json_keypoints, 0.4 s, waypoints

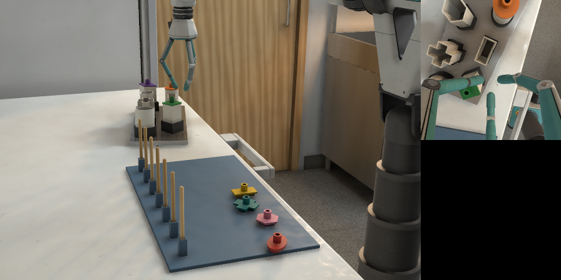R 400 -546 1005, 2 0 -100, -93 37 -2, 27, tips 0 -20 199, 17 10 200, -17 10 200. Base. Camera 903 1022 1425, -33 -88 -34, -94 35 0
{"arm": {"points": [397.7, -545.4, 1125.2, 421.3, -554.6, 1005.5, 377.7, -537.1, 1004.8], "thumb": [0.0, -20.2, 199.1], "index": [17.0, 9.6, 199.7], "middle": [-17.2, 9.9, 199.6]}, "base": [0.0, 0.0, 0.000]}

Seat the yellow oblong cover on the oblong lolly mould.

{"arm": {"points": [404.1, -373.8, 1106.1, 427.5, -382.8, 986.4, 383.9, -364.8, 985.8], "thumb": [0.0, -20.3, 199.1], "index": [16.9, 9.6, 199.8], "middle": [-17.1, 10.0, 199.7]}, "base": [0.0, 0.1, 0.000]}
